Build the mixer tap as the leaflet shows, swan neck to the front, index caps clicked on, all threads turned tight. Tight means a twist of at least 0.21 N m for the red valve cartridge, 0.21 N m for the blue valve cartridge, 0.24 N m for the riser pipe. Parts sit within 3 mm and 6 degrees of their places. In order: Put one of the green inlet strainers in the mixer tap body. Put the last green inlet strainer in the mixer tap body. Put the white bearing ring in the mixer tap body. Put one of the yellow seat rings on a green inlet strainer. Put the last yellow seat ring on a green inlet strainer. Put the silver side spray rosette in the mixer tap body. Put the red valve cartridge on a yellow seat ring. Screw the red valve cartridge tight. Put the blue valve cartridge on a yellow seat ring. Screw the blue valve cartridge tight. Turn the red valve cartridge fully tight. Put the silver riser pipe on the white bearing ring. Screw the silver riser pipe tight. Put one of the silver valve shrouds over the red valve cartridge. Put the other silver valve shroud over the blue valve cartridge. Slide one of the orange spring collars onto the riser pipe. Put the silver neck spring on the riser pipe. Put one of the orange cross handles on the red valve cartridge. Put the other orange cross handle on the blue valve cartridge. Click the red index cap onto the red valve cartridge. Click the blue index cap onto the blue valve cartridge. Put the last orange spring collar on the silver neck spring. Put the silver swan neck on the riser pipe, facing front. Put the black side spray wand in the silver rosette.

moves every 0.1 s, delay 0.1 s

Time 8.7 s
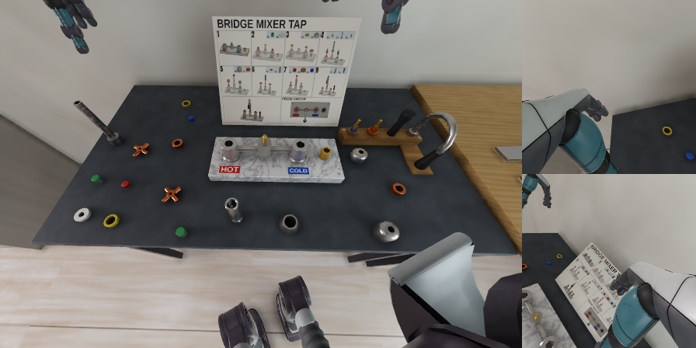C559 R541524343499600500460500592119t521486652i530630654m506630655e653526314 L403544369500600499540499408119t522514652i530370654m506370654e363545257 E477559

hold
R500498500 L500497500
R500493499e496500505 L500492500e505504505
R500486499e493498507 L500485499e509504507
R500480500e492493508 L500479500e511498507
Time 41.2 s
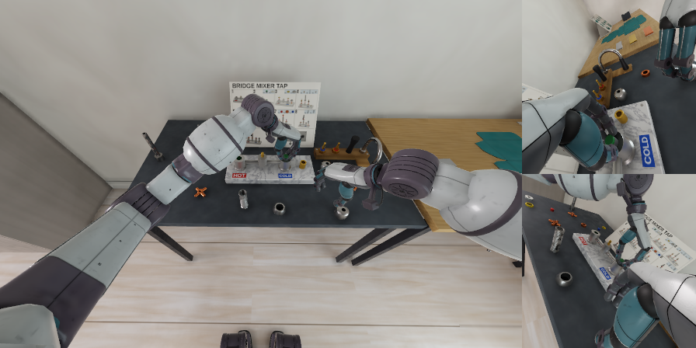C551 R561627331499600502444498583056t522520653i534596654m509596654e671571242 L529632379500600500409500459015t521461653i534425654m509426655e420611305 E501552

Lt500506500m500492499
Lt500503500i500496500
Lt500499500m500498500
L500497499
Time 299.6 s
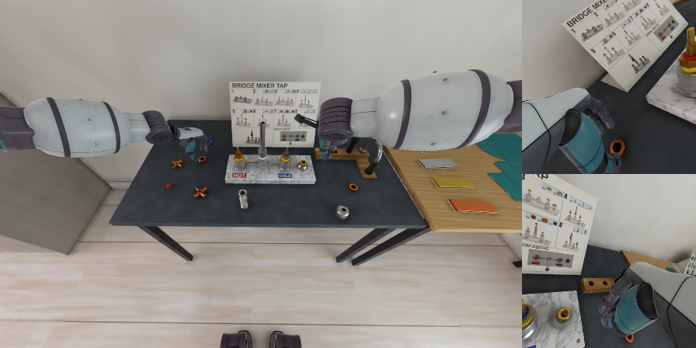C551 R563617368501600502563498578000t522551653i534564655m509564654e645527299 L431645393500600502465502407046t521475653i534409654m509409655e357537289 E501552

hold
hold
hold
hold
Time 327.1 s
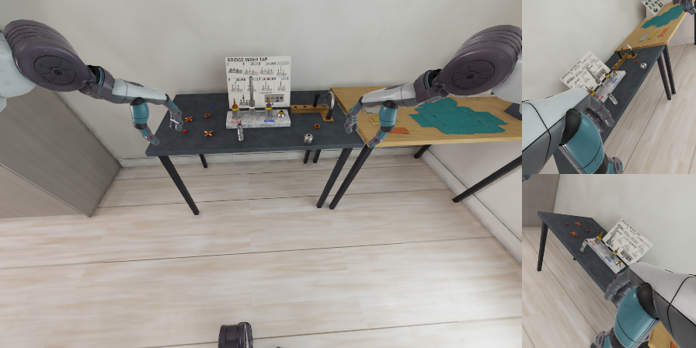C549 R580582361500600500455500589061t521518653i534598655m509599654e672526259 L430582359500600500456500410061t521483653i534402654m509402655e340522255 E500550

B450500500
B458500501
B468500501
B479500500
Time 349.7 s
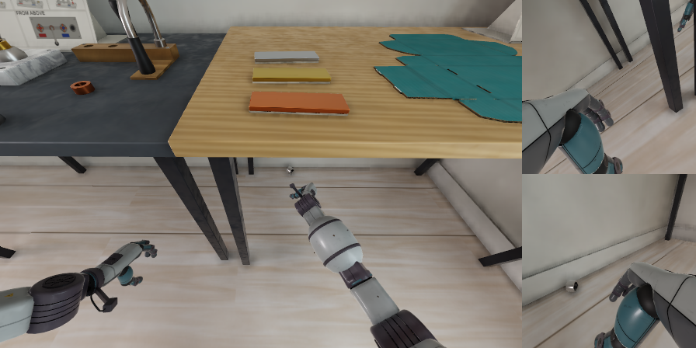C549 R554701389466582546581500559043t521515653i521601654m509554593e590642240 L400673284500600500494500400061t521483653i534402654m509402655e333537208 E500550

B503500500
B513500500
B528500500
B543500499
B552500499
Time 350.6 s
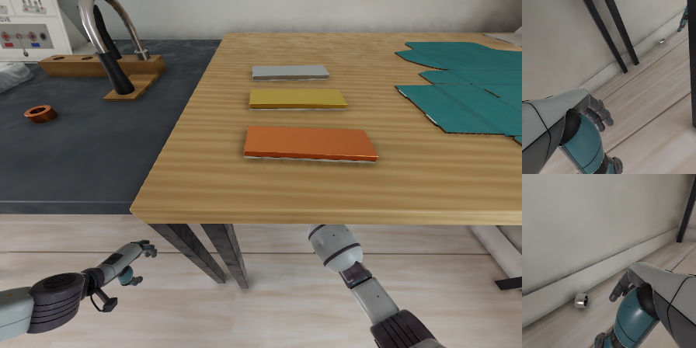C549 R554702389466582546581500559043t521515653i521601654m509554593e590642240 L400673284500600500494500400061t521483653i534402654m509402655e333537208 E500550

hold
hold
hold
hold
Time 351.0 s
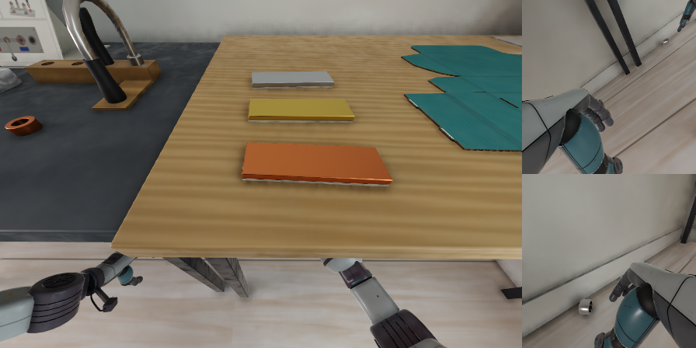C549 R554701389466582546581500559043t521515653i521601654m509554593e590642240 L400673284500600500494500400061t521483653i534402654m509402655e333538209 E500550

hold
hold
R501502504t500501500i500498500
R502505510499500500500
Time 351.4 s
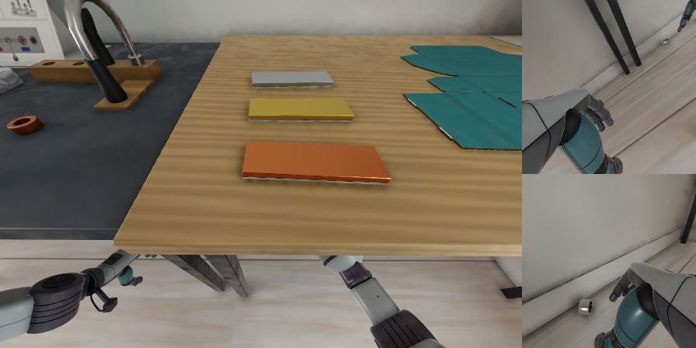C549 R554702389466582546581500559043t521515653i521601654m509554593e590642240 L400673284500600500494500400061t521483653i534402654m509402655e333537209 E500550

R503509518498499499500t500506500i500494500m500500499
R505512525498498498500t500502500i500498500m499500500
R506514532498498498500t500505500i500495500m500500499
R506516534497499498500t500499500i500501500m500500501e490487539
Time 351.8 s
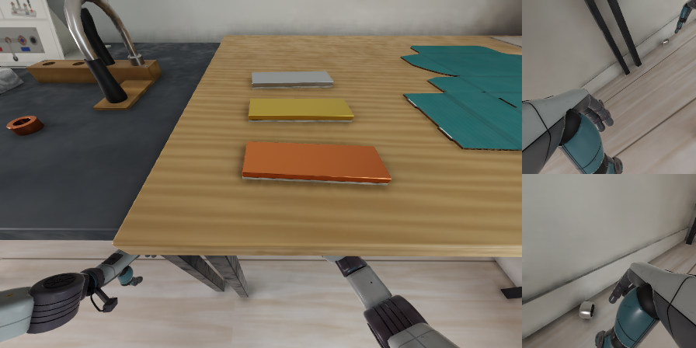C549 R555705396467583544580500560037t522518653i521597655m509554592e588640247 L400673284500600500494500400061t521483653i534402654m509402655e333537209 E500550

R506515533497499498500e490485539
R507513530498499498500
R504510521499499499500
R502506513
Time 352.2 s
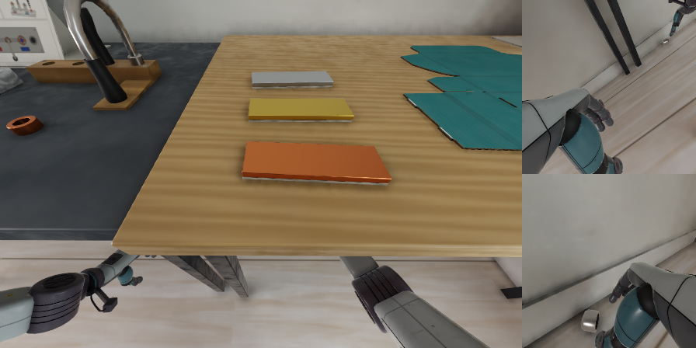C549 R557712411468586540578500562038t522518653i521598655m509554593e583635263 L400673284500600500494500400061t521483653i534402654m509402655e333537208 E500550

R501503506
hold
hold
hold
hold
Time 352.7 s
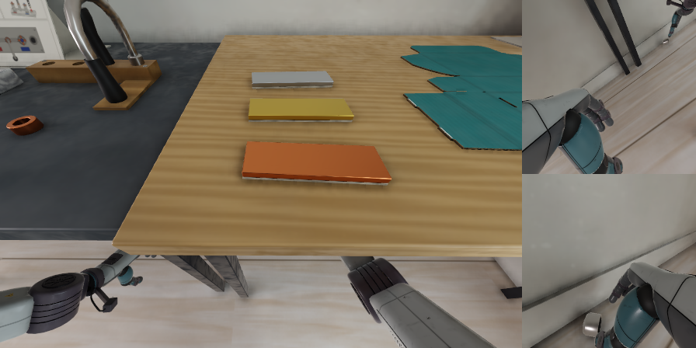C549 R558713413468586540578500562038t522517653i521598655m509554593e581633267 L400673284500600500494500400061t521483653i534402654m509402655e333537208 E500550

hold
R500501499
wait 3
R499503502499500500500
R497507504
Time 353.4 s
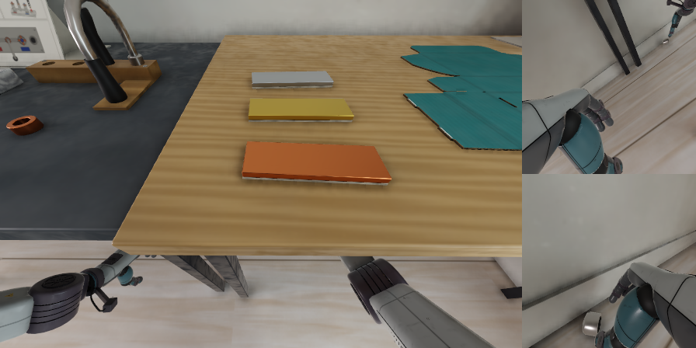C549 R558714413468586540578500562038t522517653i521598655m509554593e581633267 L400673284500600500494500400061t521483653i534402654m509402655e333537208 E500550

R494511507500501500500
R493514509500502499500
R494514509
R495513507
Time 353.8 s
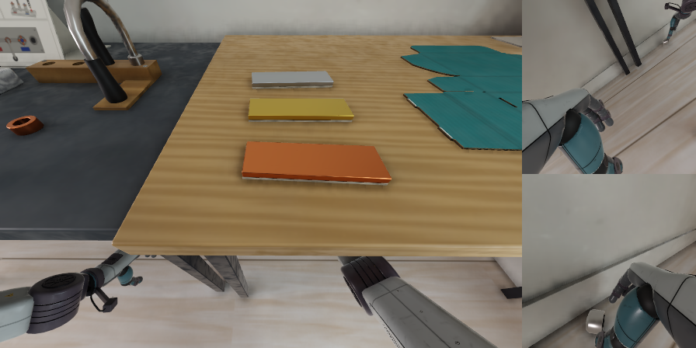C549 R556718416469586540579500561038t522517653i521598655m509554593e575631272 L400673284500600500494500400061t521483653i534402654m509402655e333537208 E500550

R497512506
R495511505
R496510505
R497511505
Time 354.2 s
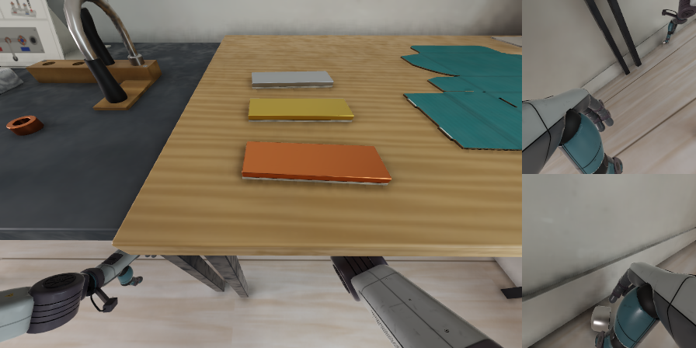C549 R553723419469586540579500561038t522517653i521598655m509554593e569628278 L400673284500600500494500400061t521483653i534402654m509402655e333537208 E500550

R497509505
R498507503
R498504502
hold
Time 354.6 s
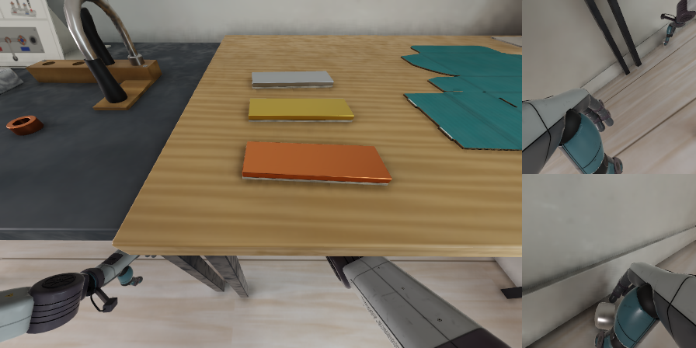C549 R552727420469586540579500561038t522517653i521598655m509554593e564624284 L400673284500600500494500400061t521483653i534402654m509402655e333537208 E500550

R500500500
Rt500502500i500498500
Rt500505500i500495500
hold
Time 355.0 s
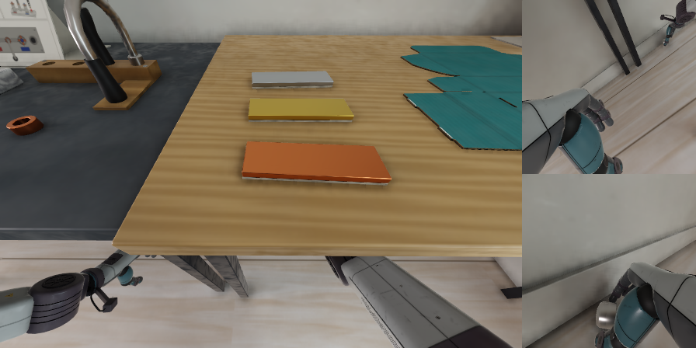C549 R552728420469586540579500561037t522518653i521597655m509554593e563623285 L400673284500600500494500400061t521483653i534402654m509402655e333537208 E500550

Rt500505500i501495500
Rt500504500i501495500
Rt500504500
Rt500504500i500495500
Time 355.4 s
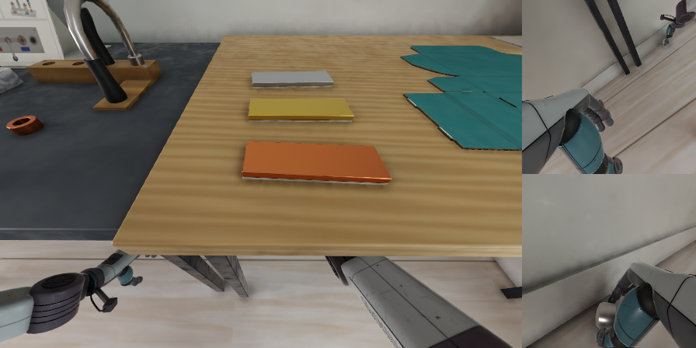C549 R552728420469586540579500561028t521524653i522591655m509554593e563623285 L400673284500600500494500400061t521483653i534402654m509402655e333537208 E500550

Rt500504500i500496500
Rt500502500i500498500
Rt501509498i501491498m500500497
Rt501516497i502484497m500499496
Rt501518496i502482496
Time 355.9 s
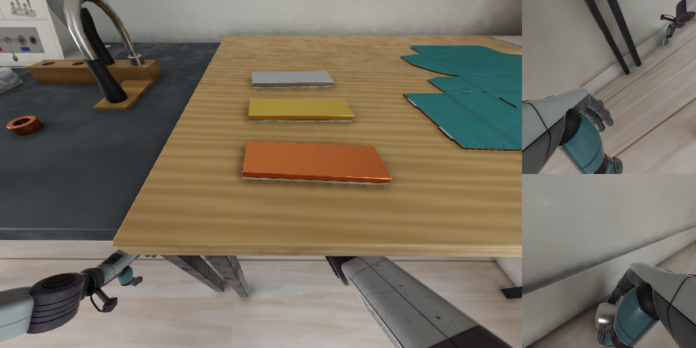C549 R552728420469586540579500561025t522526653i522588655m509554592e563623285 L400673284500600500494500400061t521483653i534402654m509402655e333537208 E500550

Rt501519496i503481496m500500496
Rm500500496
Rt501519496m500500496
Rm500500496
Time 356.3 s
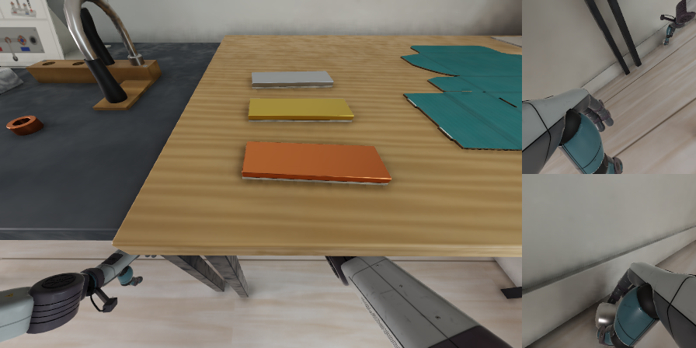C549 R552728420469586540579500561023t521527653i523588655m509554587e563623285 L400673284500600500494500400061t521483653i534402654m509402655e333537208 E500550

hold
Rm500500496
R500497498
R500494497m500501497
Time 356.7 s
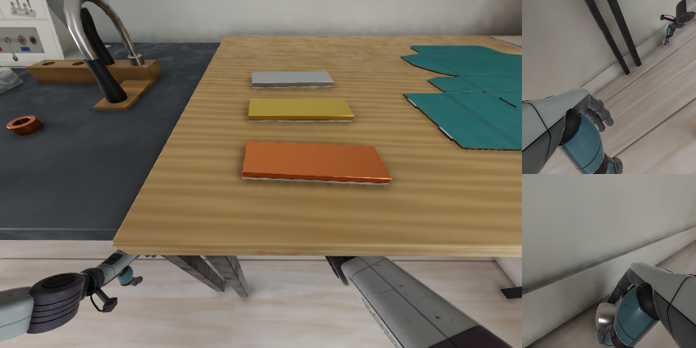C549 R552728420469586540579500561023t521527653i523588655m509554582e563623285 L400673284500600500494500400061t521483653i534402654m509402655e333537208 E500550

R500492495
R499490494
R500489490t502519496m500501498
R500486486e519515475
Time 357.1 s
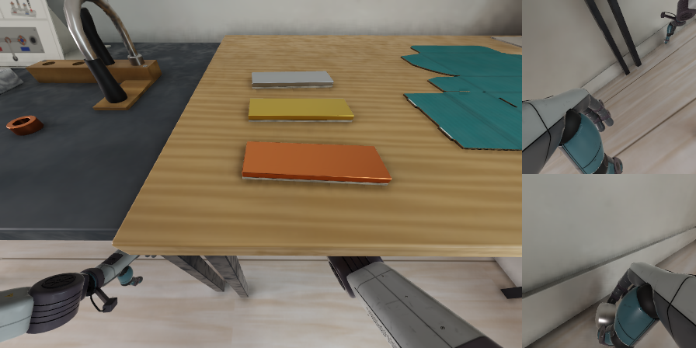C549 R552725418470587540580500561024t521527653i523588655m509555580e567627279 L400673284500600500494500400061t521483653i534402654m509402655e333537208 E500550

R500483478e524518467
R499480472e525519461
R499479468e523517460
R499479468e522514462
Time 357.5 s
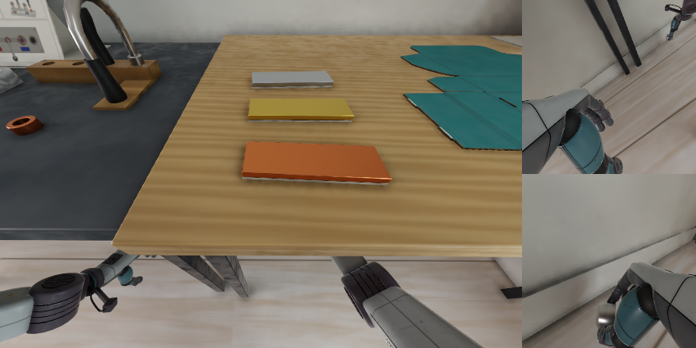C549 R552717410470587540580500560024t521527653i523588655m509556578e576635265 L400673284500600500494500400061t521483653i534402654m509402655e333537208 E500550

R499479468e520512464
R499479468e519510466
R500479469e518507468
R500479469e517506470
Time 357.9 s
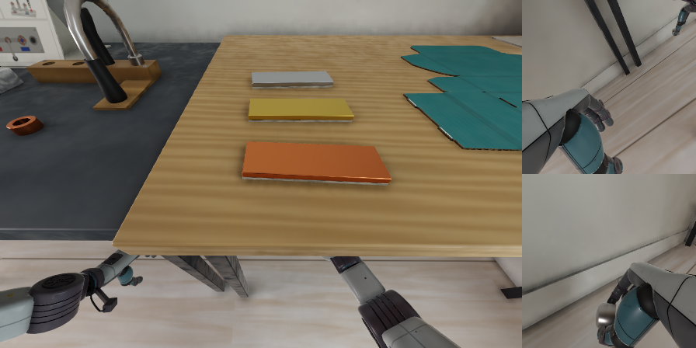C549 R552707394470586540580500561024t521527653i523588655m509556578e585640250 L400673284500600500494500400061t521483653i534402654m509402655e333537208 E500550

R500481471e515505473
R499483475e513503477
R500488482
R500492489
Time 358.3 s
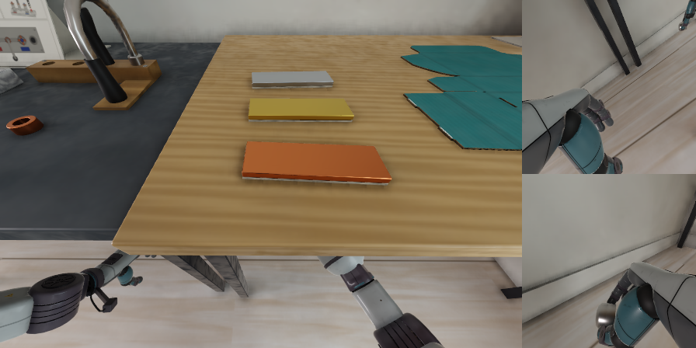C549 R552699382470586540580500561024t521527653i523588655m509556578e592642238 L400673284500600500494500400061t521483653i534402654m509402655e333537208 E500550

R500497495
hold
hold
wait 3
R501499501
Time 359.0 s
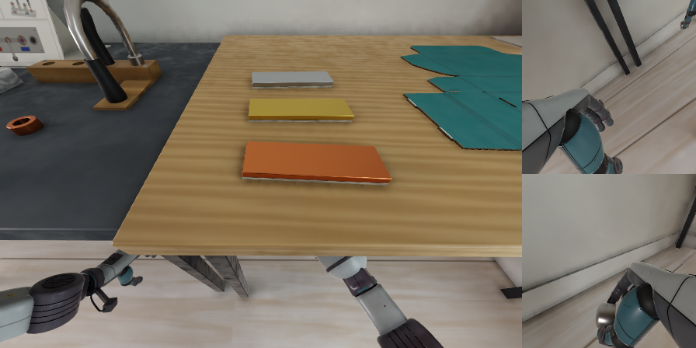C549 R552698380469586540579500561024t521527653i523588655m509556578e593642236 L400673284500600500494500400061t521483653i534402654m509402655e333537208 E500550

hold
hold
hold
B498500500
B493500500
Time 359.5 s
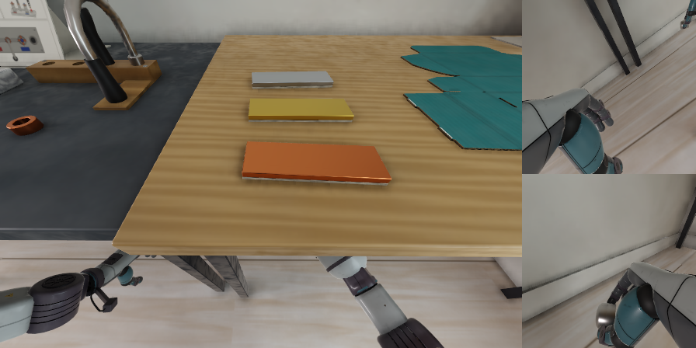C549 R553698381469586540579500561024t521527653i523588655m509556578e593642236 L400673284500600500494500400061t521483653i534402654m509402655e333537208 E500550

B486500500
B478500500
B470500500
B463500500
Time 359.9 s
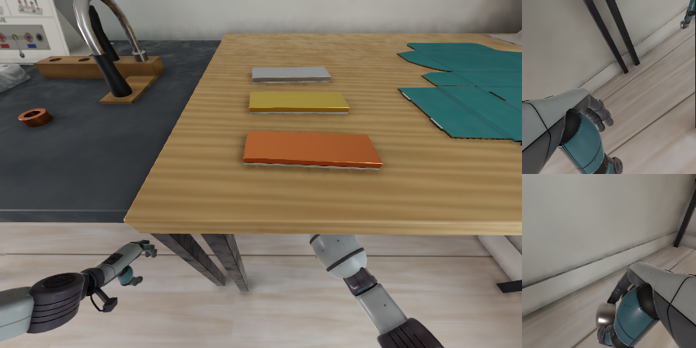C549 R553698380469587540579500561024t521527653i523588655m509556578e593642237 L400673284500600500494500400061t521483653i534402654m509402655e333537210 E500550

B457500500
B452500500
B446500500
B441500500
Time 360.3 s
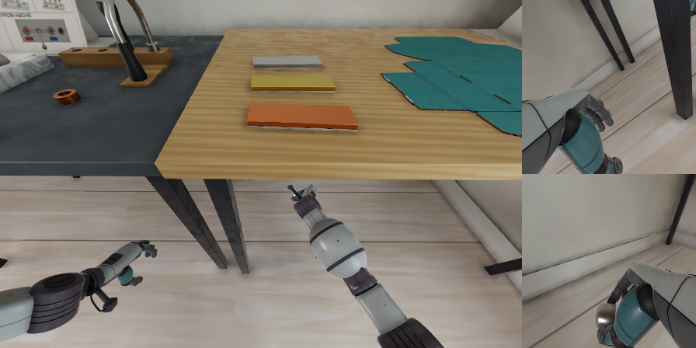C549 R553698381469587540579500561024t521527653i523588655m509556578e593642238 L400673284500600500494500400061t521483653i534402654m509402655e333537211 E500550

B437500501
B433500501
B430500500
B428500500
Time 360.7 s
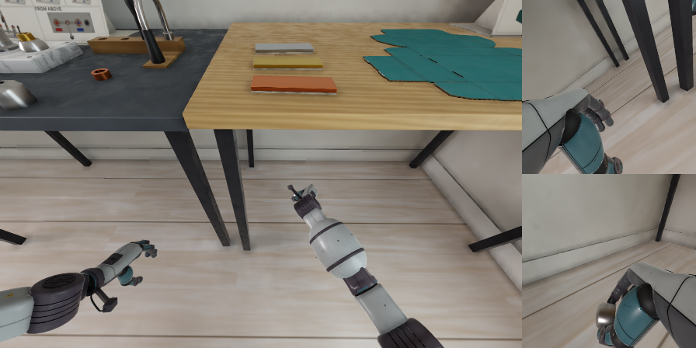C549 R553698381470587540579500561024t521527653i523588655m509556578e593642239 L400673284500600500494500400061t521483653i534402654m509402655e333537212 E500550

B427500500
B426500500
B426500500
B428500500
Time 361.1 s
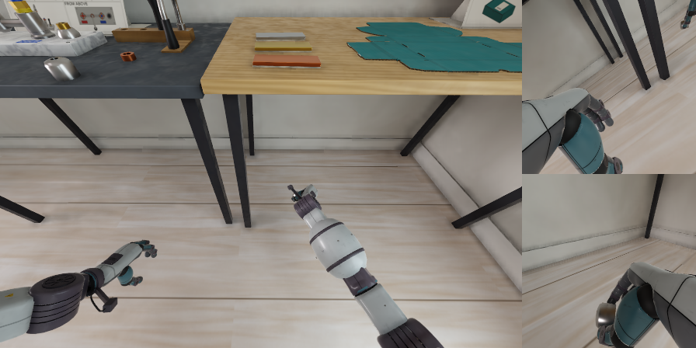C549 R553698381470586540579500561024t521527653i523588655m509556578e593642240 L400673284500600500494500400061t521483653i534402654m509402655e333537212 E500550

B430500500
B432500500
B435500501
B439500501
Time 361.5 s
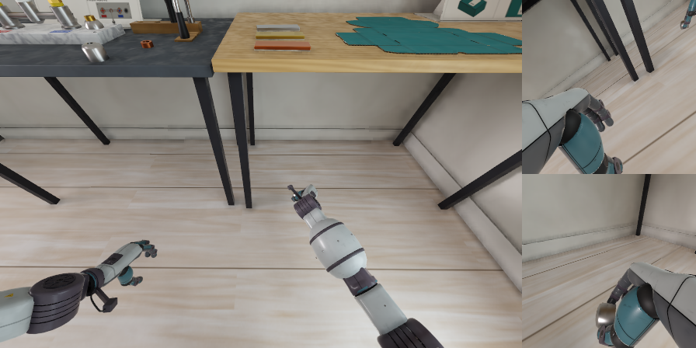C549 R553698381469586540579500561024t521527653i523588655m509556578e593642239 L400673284500600500494500400061t521483653i534402654m509402655e333538212 E500550

B443500500
B449500500
B455500500
B461500500
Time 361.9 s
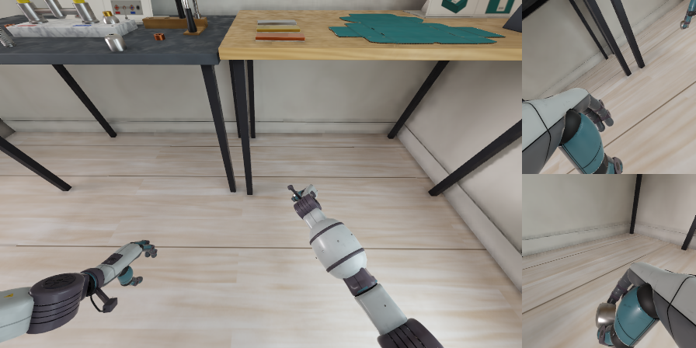C549 R553697381469586540579500561024t521527653i523588655m509556578e593642238 L400673285500600500494500400061t521483653i534402654m509402655e333538211 E500550

Rt503519496 B468500500
B475500500
B482500500
B490500500
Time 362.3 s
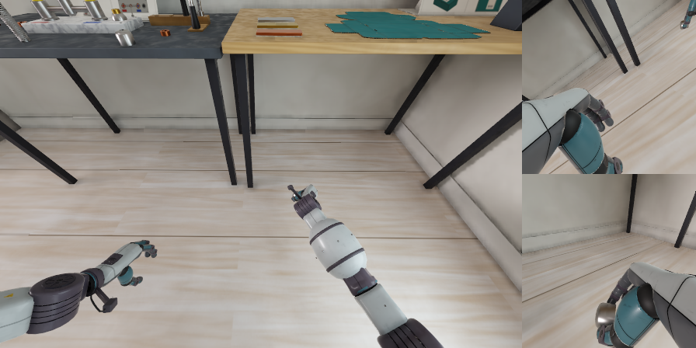C549 R553697381470586540579500561024t522527653i523588655m509556578e593642237 L400673285500600500494500400061t521483653i534402654m509402655e333538210 E500550

hold
hold
hold
hold
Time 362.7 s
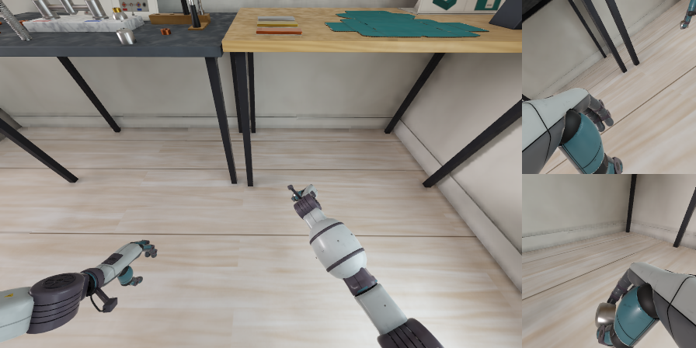C549 R553698381470586540579500561024t523527653i523588655m509556578e593642235 L400673284500600500494500400061t521483653i534402654m509402655e333537208 E500550

hold
hold
R501496498500499500500 L501496502
R502491496500498500500 L503491504500501500500
R505482492500496500500 L506482507500502500500
